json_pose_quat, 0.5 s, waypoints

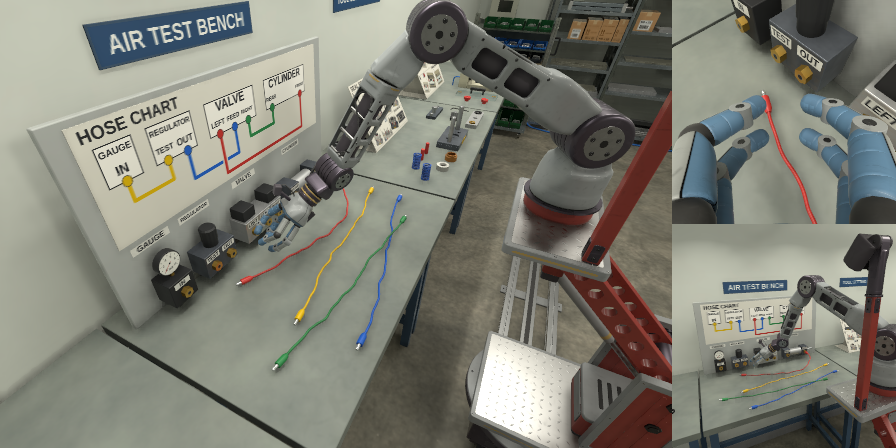R 839 381 955, 50 59 -64, 76 -65 -2, 30, tips 18 -23 147, 18 23 147, -18 23 147, -18 -23 147. Camera 334 946 1556, 37 -71 -60, -88 -47 0
{"arm": {"position": [0.839, 0.381, 0.955], "rotation": [0.184, -0.825, -0.373, -0.384], "gripper": 0.030, "thumb": [0.018, -0.023, 0.147], "index": [0.018, 0.023, 0.147], "middle": [-0.018, 0.023, 0.147], "ring": [-0.018, -0.023, 0.147]}}

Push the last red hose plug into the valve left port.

{"arm": {"position": [0.852, 0.443, 0.928], "rotation": [0.214, -0.790, -0.418, -0.395], "ring": [-0.018, -0.024, 0.147]}}
